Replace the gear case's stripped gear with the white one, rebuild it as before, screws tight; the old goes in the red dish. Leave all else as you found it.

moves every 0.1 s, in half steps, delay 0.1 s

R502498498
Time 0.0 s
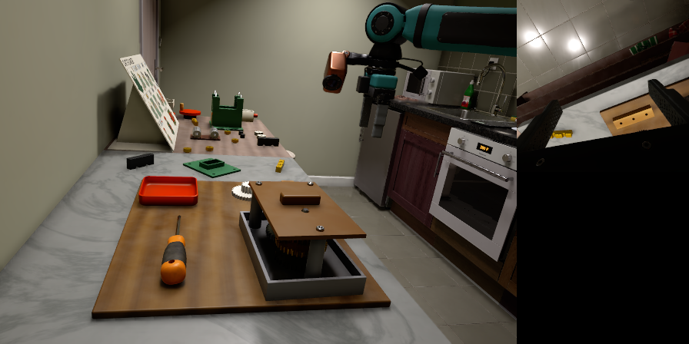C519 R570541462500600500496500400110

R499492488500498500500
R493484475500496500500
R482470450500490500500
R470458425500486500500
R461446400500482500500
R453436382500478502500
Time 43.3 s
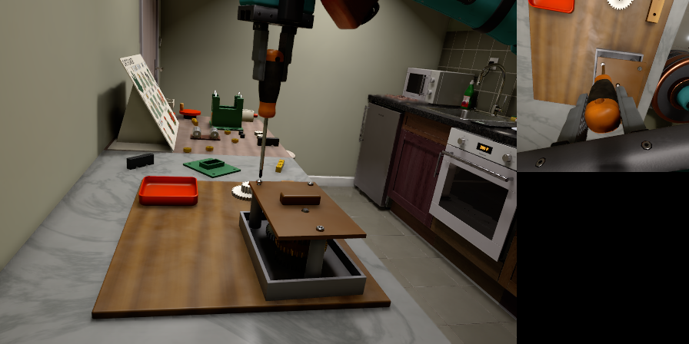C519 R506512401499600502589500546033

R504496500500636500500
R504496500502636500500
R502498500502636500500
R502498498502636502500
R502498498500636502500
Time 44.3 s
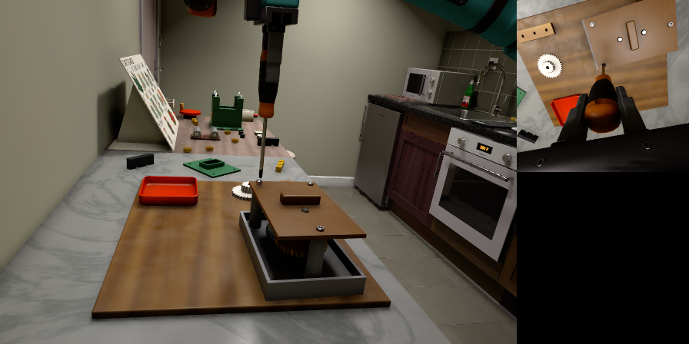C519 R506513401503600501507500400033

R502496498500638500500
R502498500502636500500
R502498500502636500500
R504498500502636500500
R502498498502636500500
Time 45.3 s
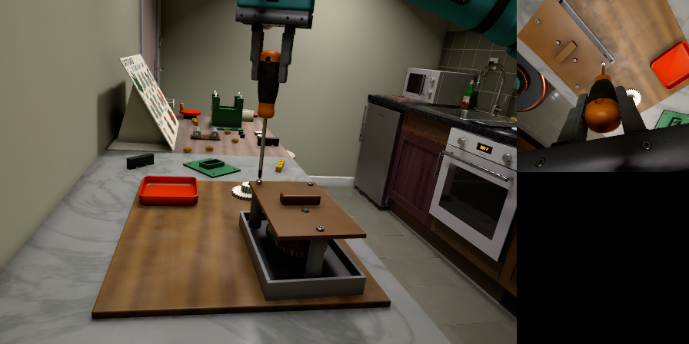C519 R505513401500600498407501537033

R502498498500602500500
R502498498500558500500
hold
hold
R502496500
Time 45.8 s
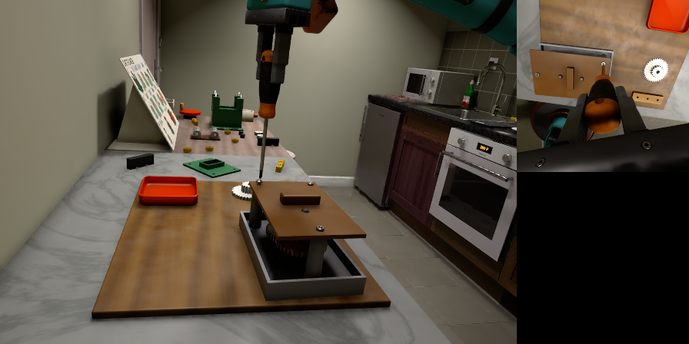C519 R506513401499600499448501586033

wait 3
R502498498
R502500498500502500500
R502504498500500500500
R502508500500494500500
R502508500500472500500
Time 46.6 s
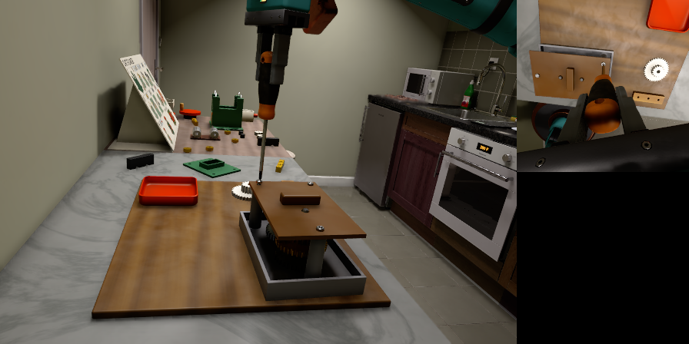C519 R505514401500600499448501586033

R504506500500430500500
R504504500500392500500
R504500500500368500500
R502500500500360500500
R502500500500358498500
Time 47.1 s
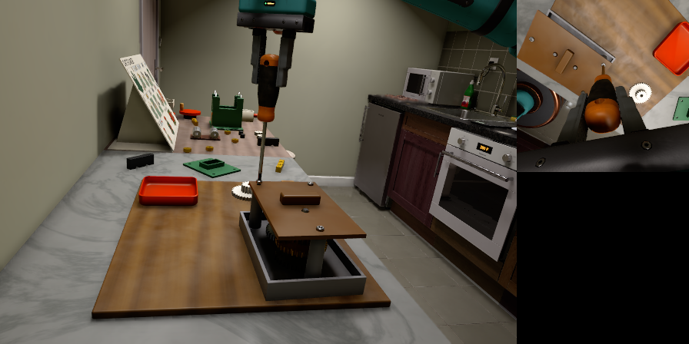C519 R505514401500600498408501539033

R504500500500358500500
R504500500500358500500
R504500500500358500500
R504500500500358500500
R504500500500358498500
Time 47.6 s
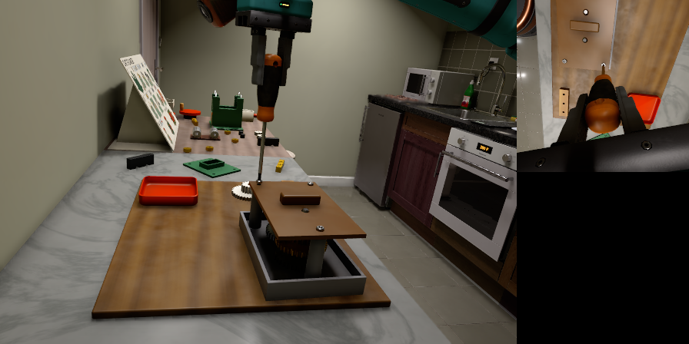C519 R505514401501600499420501440033

R504500500500358500500
R504500500500358498500
R504500500500358498500
R502500500500358498500
R502500500500358498500
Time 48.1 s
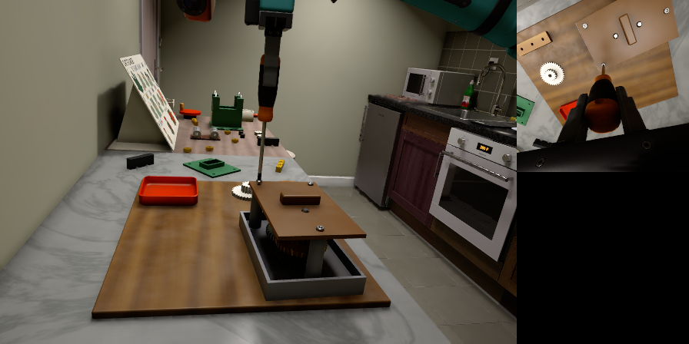C519 R506514401502600501511501401033

R502500500500358498500
R502500500500358498500
R504500500500358498500
R504500500500358498500
R502500500500358498500
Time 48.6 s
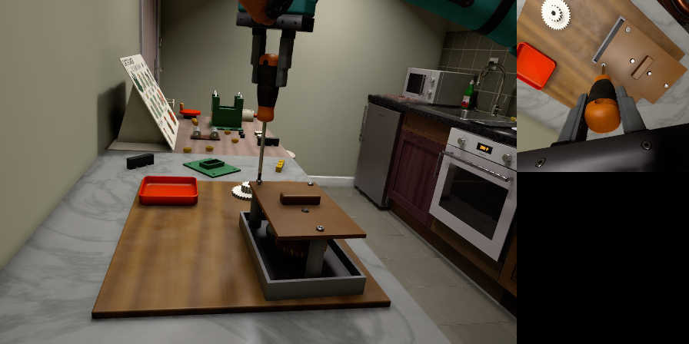C519 R506514401500600502591501459033

R502500500500358498500
R502500500500358498500
R502500500500372498500
R502500500502412498500
hold
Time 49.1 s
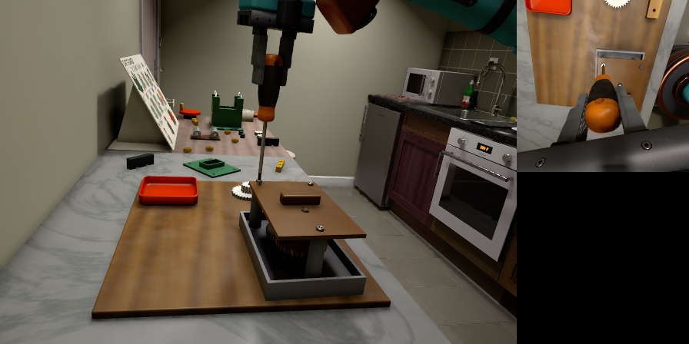C519 R505514401498600501583501555033

hold
hold
hold
R504490500
R504482500502508498500
R504482500502546500500
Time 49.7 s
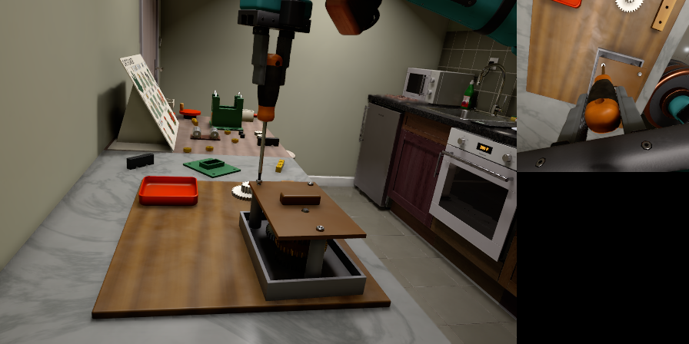C519 R505514401499600501577500564033

R502488498500588500500
R502494498500620502500
R502496498500632500500
R504496500500636500500
R504496500500636502500
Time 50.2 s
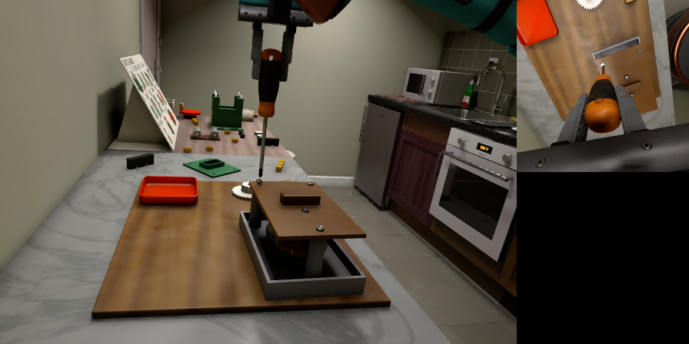C519 R505512401501600502600499500033

R504498500500636502500
R504498498502636502500
R502498498502636500500
R502498498502636500500
R502496500500636502500
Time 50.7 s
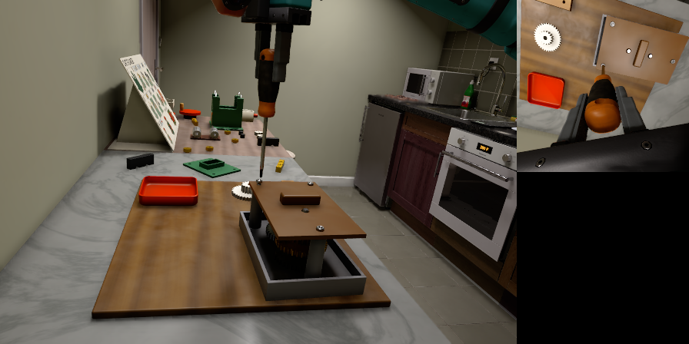C519 R506512401503600501554500416033

R504496500502636502500
R504496500502638502500
R502498498502638500500
R502498498502636500500
R502498498502636500500
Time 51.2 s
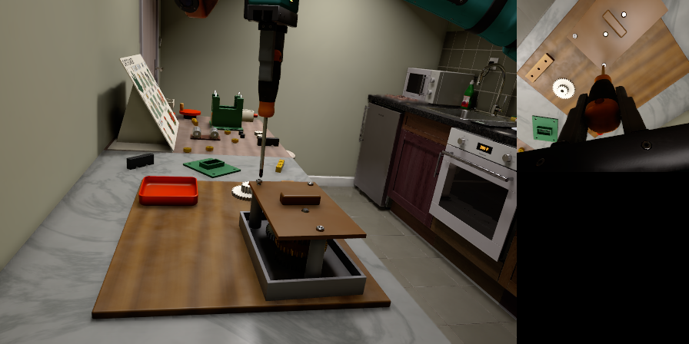C519 R506512401503600499457501410033

R502498498502636502500
R502498498502636502500
R502496500502636500500
R502496500502636500500
R502498500502636500500
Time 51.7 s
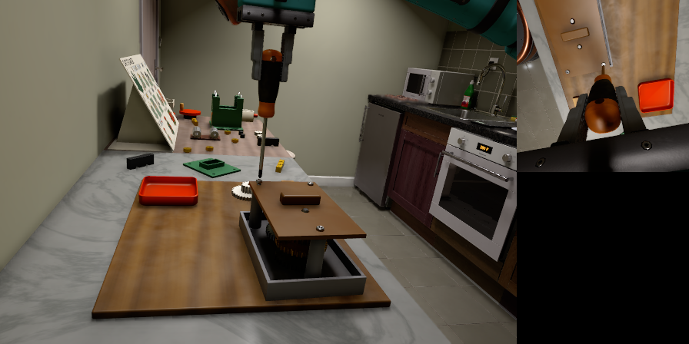C519 R505513401501600498401501487033

R504498498502636500500
R504498498500636500500
R502496500500634500500
R502496500500600500500
R502496500500558500500
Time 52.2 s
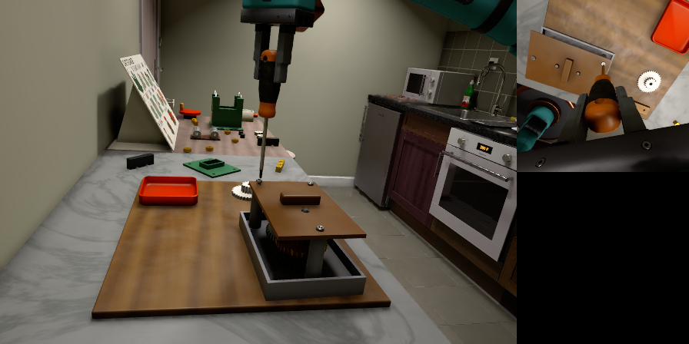C519 R506513401499600499435500576033

hold
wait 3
R502498498
R502500498
R502502498
R502502500
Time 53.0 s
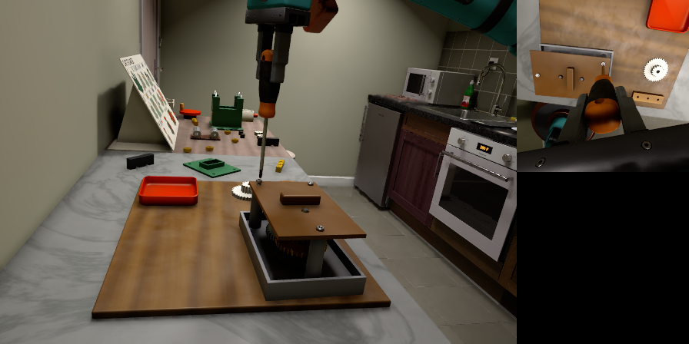C519 R505513401499600499448501586033

R502506500500496500500
R502508500500484500500
R502508498500444500500
R504504498500404500500
R502502498500372500500
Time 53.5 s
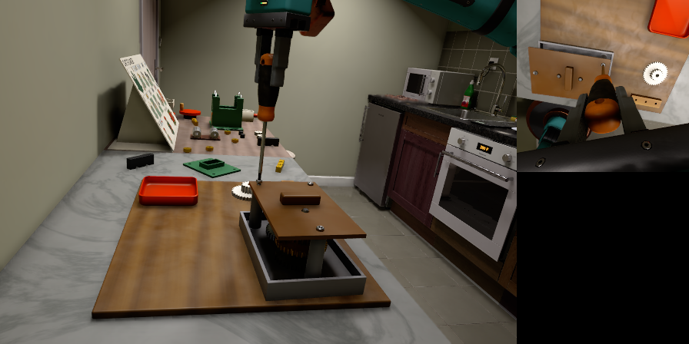C519 R505514401499600499440500580033

R502502500500362498500
R502502500500358498500
R504502500500358500500
R504502500500358500500
R504502500500358500500
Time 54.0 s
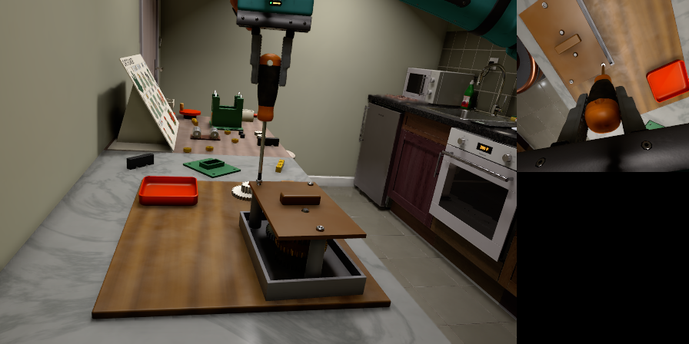C519 R505514401501600498400501495033

R504502500500358498500
R502502500500356498500
R504502500500356498500
R504502500500358498500
R504502500500358498500
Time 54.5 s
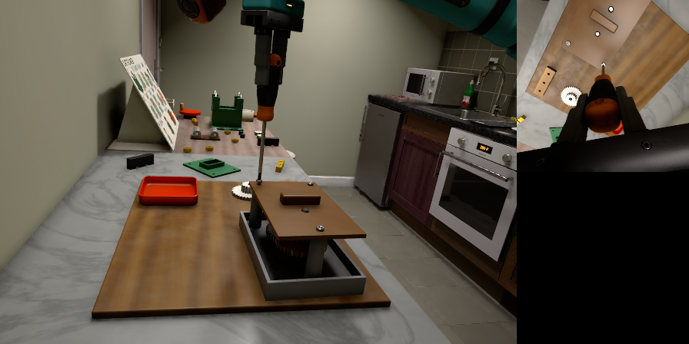C519 R505514401502600500454501411033

R502502500500358498500
R502502500500358498500
R502502500498358498500
R502502500498358498500
R502502500500356498500
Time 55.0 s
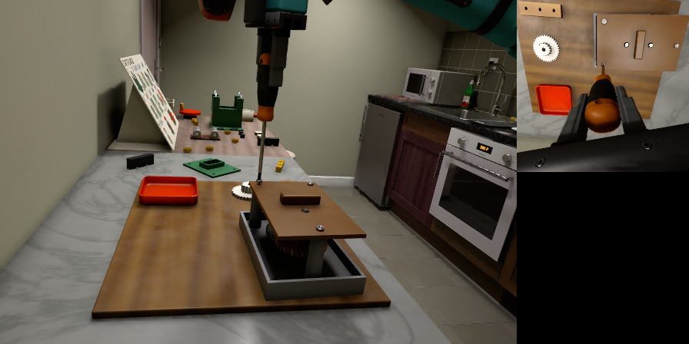C519 R505514401501600501553501415033

R502502500500356498500
R502502500500358498500
R502502500500358498500
R502502500500358498500
R502500498500362498500
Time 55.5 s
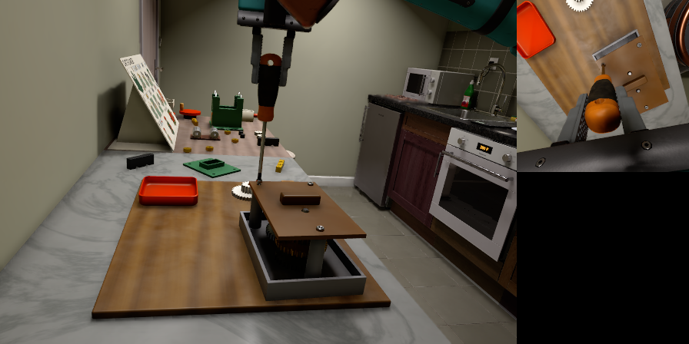C519 R505514401500600502600500504033

R502500498500400498500
R502500498500444498500
hold
hold
hold
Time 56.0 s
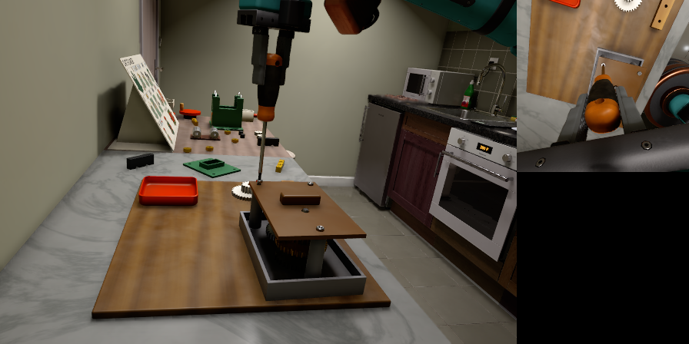C519 R505514401499600501577500564033

hold
R504490500500508500500
R504478500500518500500
R508470501500540500500
R514468500502560500500
R520474502502588500500
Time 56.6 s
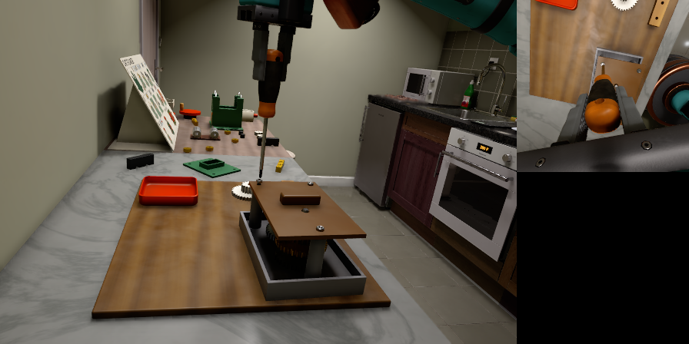C519 R506512401500600501582500557033

R527480503502610500500
R531486505500626502500
R533492506500632502500
R533496506500634502500
R533498506500634502500
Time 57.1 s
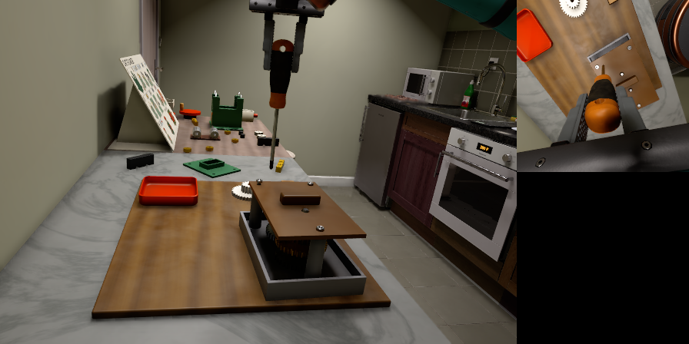C519 R510508402501600502598499482033

R533496504500636502500
R533496504500636500500
R531496505500636500500
R531496505502636500500
R533496504502636502500
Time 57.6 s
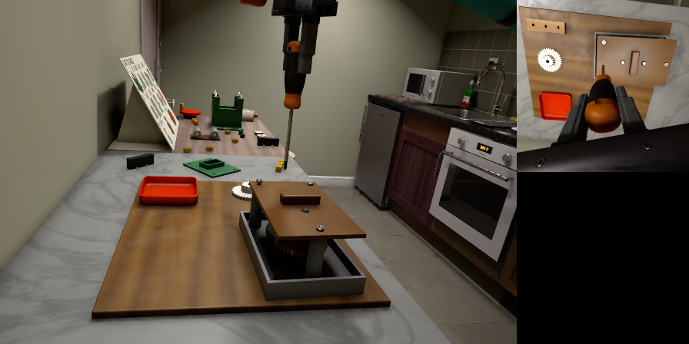C519 R517508404502600500538499408033

R533496504502636502500
R531498505502634502500
R531498505502634500500
R531496505500636500500
R531498505500634500500
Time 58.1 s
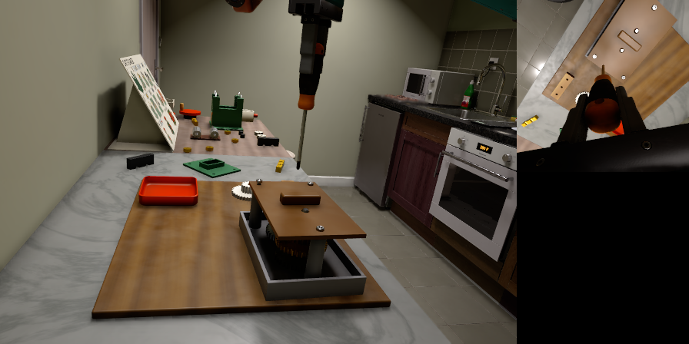C519 R523508405502600499443500418033

R529506505500628500500
R527516503502616500500
R520526502502592500500
R516524502502568500500
R512514501500540500500
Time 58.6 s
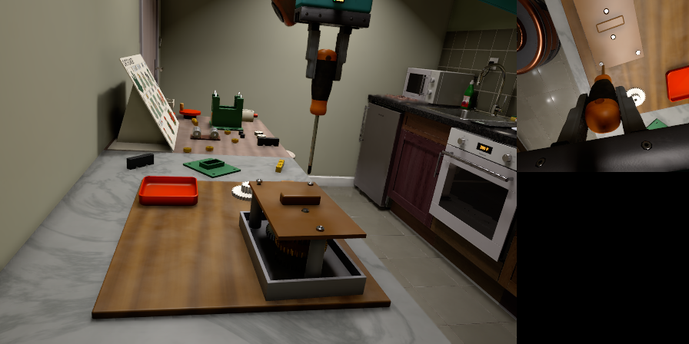C519 R528511406500600498400500493033

hold
hold
hold
hold
R502500498
R500504498
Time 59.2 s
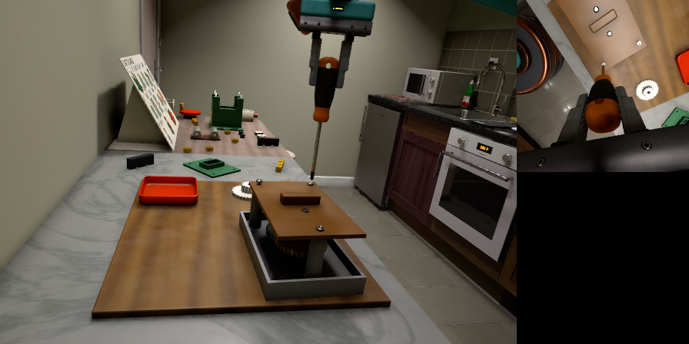C519 R529513406500600498401500511033

hold
R502504498
R502508498500496500500
R504512498500484500500
R502510498500446500500
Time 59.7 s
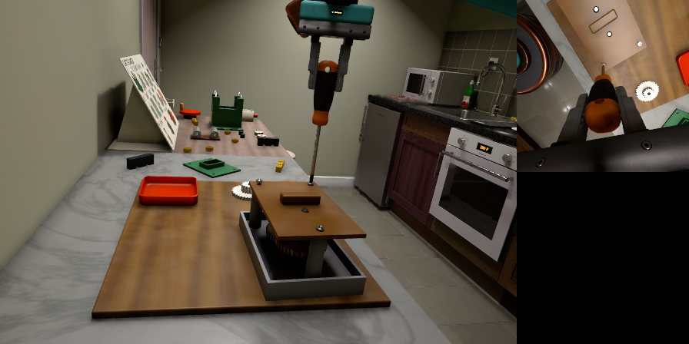C519 R529515406500600498400500509033

R502506500500406498500
R502506500500376498500
R502506500500364498500
R504504500500362500500
R502504500500360500500
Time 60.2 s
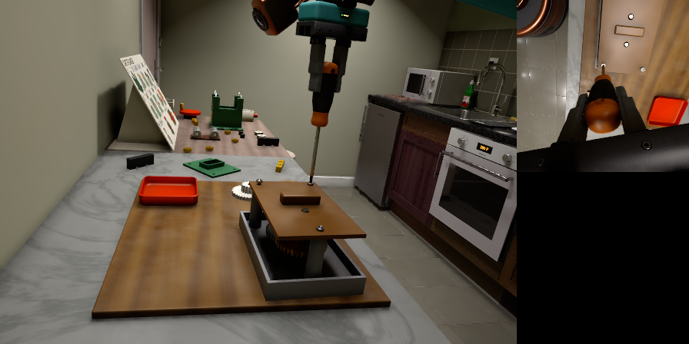C519 R529515406501600499420500440033

R502504500500360498500
R502504500500360498500
R502504500498362498500
R502504500498362498500
R502504500498362498500
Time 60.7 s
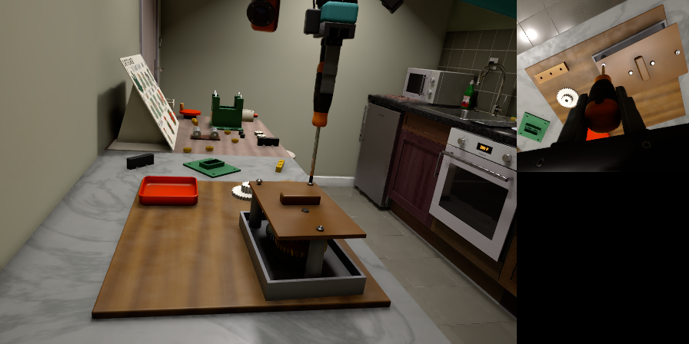C519 R529515406502600501509501400033

R502504500498362498500
R502504500498360498500
R502504500498360498500
R502504500500360498500
R502504500500362498500
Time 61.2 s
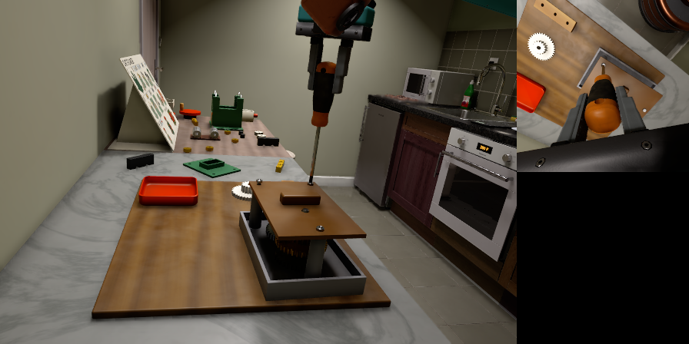C519 R529515406500600502589501455033

R502504498500362498500
R502504500500362498500
R502502500500372498500
R502492500500410498500
R502484498500464498500
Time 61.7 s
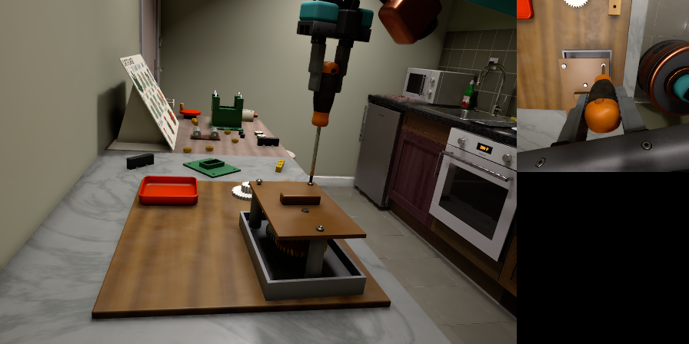C519 R529515406499600501587501549033

R502482498500534498500
R504484498500588500500
R504492500500622500500
R502496500500632500500
R502498500500636500500
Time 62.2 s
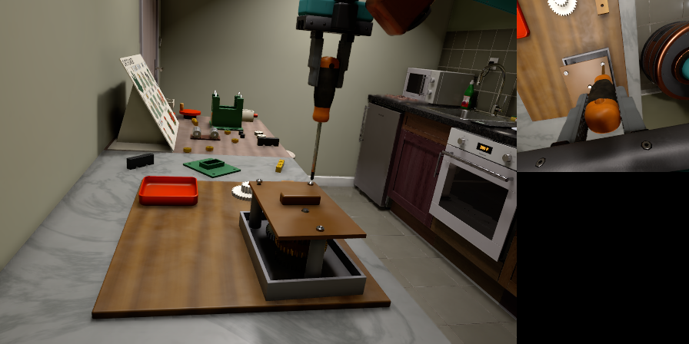C519 R529513406500600502599499512033

R502498500502636500500
R504498500502636502500
R504498498502636502500
R504498498500636502500
R502498498500636502500
